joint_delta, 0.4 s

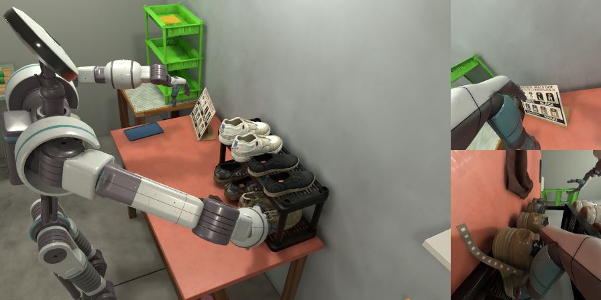R joints 85 43 -125 75 70 19 -51, 806 -246 84, 82 1 -57, -1 100 -1, 85, tips 21 8 153, 30 114 154, 6 113 154. L joints 39 68 -35 102 30 -66 63, 699 559 307, 16 9 -98, -84 -50 -18, 98, tips 21 1 153, 30 -117 155, 6 -117 155. Torso joints 561. Base. Camera -20 -1189 1399, 40 69 -61, 88 -46 7

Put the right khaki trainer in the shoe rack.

R500502502503501498498511t500494500i500504500m499503500 L500500500500500500500499t500499500i500501500m500500500 B500500500
